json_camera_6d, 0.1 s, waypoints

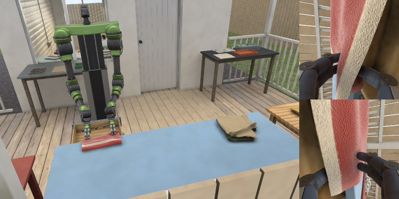R -496 326 1734, 23 66 -71, 3 -74 -68, 25, tips 0 -19 143, 12 23 145, -12 22 145. L -294 296 1771, 24 66 -71, -3 74 67, 7, tips 0 7 138, 12 -17 144, -12 -17 144. Base. Camera 1857, -4 -89 -45
{"right": {"position": [-0.496, 0.326, 1.734], "rotation": [0.973, -0.137, 0.188, 0.027, -0.736, -0.677], "gripper": 0.025, "thumb": [0.000, -0.019, 0.143], "index": [0.012, 0.023, 0.145], "middle": [-0.012, 0.022, 0.145]}, "left": {"position": [-0.294, 0.296, 1.771], "rotation": [-0.971, 0.140, -0.195, -0.029, 0.738, 0.674], "gripper": 0.007, "thumb": [0.000, 0.007, 0.138], "index": [0.012, -0.017, 0.144], "middle": [-0.012, -0.017, 0.144]}, "base": [0.000, 0.000, 0.000]}

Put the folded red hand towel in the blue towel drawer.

{"right": {"position": [-0.496, 0.324, 1.734], "rotation": [0.973, -0.136, 0.188, 0.034, -0.718, -0.696], "gripper": 0.000, "thumb": [0.000, 0.000, 0.135], "index": [0.012, 0.006, 0.140], "middle": [-0.012, 0.006, 0.140]}, "left": {"position": [-0.294, 0.293, 1.773], "rotation": [-0.971, 0.140, -0.195, -0.035, 0.720, 0.693], "gripper": 0.000, "thumb": [0.000, 0.005, 0.139], "index": [0.012, -0.008, 0.142], "middle": [-0.012, -0.008, 0.142]}, "base": [0.000, 0.000, 0.000]}
